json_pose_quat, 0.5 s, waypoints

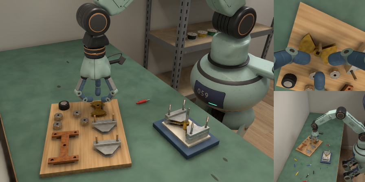R 520 -110 60, 0 1 -100, 62 79 1, 31, tips 0 -24 133, 20 12 132, -20 12 132. Base. Camera 890 457 497, -59 -62 -52, -74 67 3
{"arm": {"position": [0.520, -0.110, 0.060], "rotation": [0.000, 0.327, 0.945, 0.004], "gripper": 0.031, "thumb": [0.000, -0.024, 0.133], "index": [0.020, 0.012, 0.132], "middle": [-0.020, 0.012, 0.132]}, "base": [0.000, 0.000, 0.000]}

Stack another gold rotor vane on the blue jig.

{"arm": {"position": [0.520, -0.111, 0.026], "rotation": [0.001, 0.330, 0.944, -0.002]}}
